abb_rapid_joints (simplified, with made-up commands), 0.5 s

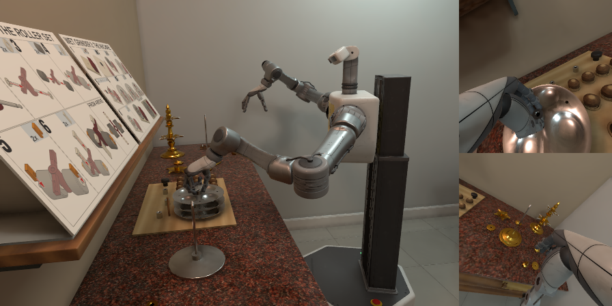R joints 51 84 -15 115 -99 92 -139, 517 -333 285, 0 0 -100, 100 0 0, 104, tips 9 -10 133, 25 112 135, 7 113 135, -11 113 131. L joints 30 73 -28 120 48 -75 73, 629 410 96, 6 -16 -98, -93 -37 0, 18, tips 16 -33 134, 26 -68 136, 7 -68 135, -11 -43 65. Torso joints 580. Base. Camera 239 1498 558, 22 -94 -27, -97 -22 -5
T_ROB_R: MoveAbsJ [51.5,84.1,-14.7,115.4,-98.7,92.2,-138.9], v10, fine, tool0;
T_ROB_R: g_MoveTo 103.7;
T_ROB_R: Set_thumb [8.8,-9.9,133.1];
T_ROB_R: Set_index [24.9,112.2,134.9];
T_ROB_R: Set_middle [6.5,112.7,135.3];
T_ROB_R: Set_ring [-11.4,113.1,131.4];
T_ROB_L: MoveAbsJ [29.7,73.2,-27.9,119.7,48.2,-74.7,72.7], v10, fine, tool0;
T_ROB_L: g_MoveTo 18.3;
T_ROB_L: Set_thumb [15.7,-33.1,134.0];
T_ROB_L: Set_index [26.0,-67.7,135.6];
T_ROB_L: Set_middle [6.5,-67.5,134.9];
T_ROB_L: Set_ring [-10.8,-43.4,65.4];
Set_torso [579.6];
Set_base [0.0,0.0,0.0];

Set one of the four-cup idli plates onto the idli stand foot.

T_ROB_R: MoveAbsJ [51.6,84.2,-14.6,115.4,-98.6,92.3,-138.9], v10, fine, tool0;
T_ROB_L: MoveAbsJ [33.2,77.0,-25.9,120.5,54.1,-77.6,73.2], v100, fine, tool0;
T_ROB_L: g_MoveTo 3.3;
T_ROB_L: Set_thumb [16.7,-49.9,129.1];
T_ROB_L: Set_index [24.1,-58.7,132.7];
T_ROB_L: Set_middle [6.3,-60.4,132.0];
T_ROB_L: Set_ring [-10.8,-45.4,60.5];
Set_torso [578.7];
Set_base [0.0,0.1,0.0];
